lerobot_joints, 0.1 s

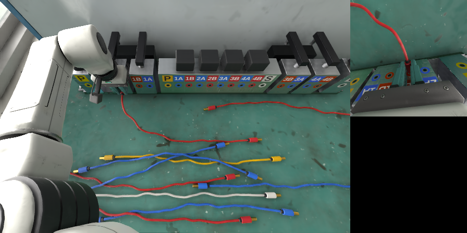R joints -77 76 93 62 -81 -74 14, 802 391 82, 14 -1 -99, 0 100 -1, 15. Torso joints 588. Base. Head 0 67. Camera 500 195 543, 39 0 -92, 0 -100 0
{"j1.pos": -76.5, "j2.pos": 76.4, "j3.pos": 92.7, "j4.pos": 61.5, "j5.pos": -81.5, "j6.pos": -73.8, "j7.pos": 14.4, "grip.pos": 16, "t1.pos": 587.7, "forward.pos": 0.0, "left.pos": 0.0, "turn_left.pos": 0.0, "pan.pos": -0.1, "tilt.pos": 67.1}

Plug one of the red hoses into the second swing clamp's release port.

{"j1.pos": -75.8, "j2.pos": 75.8, "j3.pos": 91.6, "j4.pos": 60.7, "j5.pos": -81.1, "j6.pos": -71.5, "j7.pos": 14.8, "grip.pos": 0, "t1.pos": 587.6, "forward.pos": -0.1, "left.pos": 0.0, "turn_left.pos": 0.0, "pan.pos": -0.1, "tilt.pos": 67.1}
